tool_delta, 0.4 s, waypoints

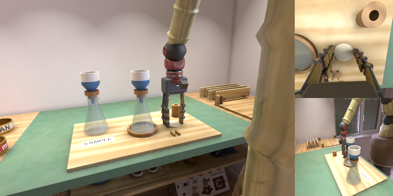R 99 277 648, 0 100 1, 95 0 30, 54. Camera 310, -1 26 96, 100 3 0

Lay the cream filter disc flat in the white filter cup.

R510489348499501489498
